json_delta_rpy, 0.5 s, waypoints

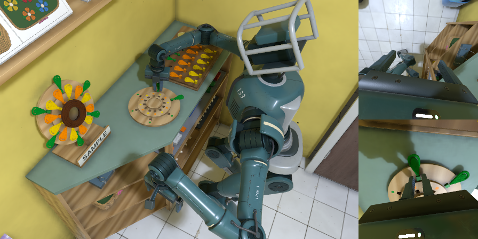R 494 -131 835, 1 1 -100, -100 -9 -1, 19. L 309 445 935, 0 -1 -100, 91 -40 0, 110. Base. Camera 192 827 1840, 12 -61 -78, -97 -23 3

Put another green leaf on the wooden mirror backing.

{"right": {"position": {"x": -3.3, "y": -40.6, "z": 26.7}, "rotation": {"roll": 0.0, "pitch": 0.1, "yaw": 12.3}}, "left": {"position": {"x": 0.0, "y": 0.1, "z": -0.1}}, "base": {"forward": -0.1, "left": 0.0, "turn_left": 0.0}}
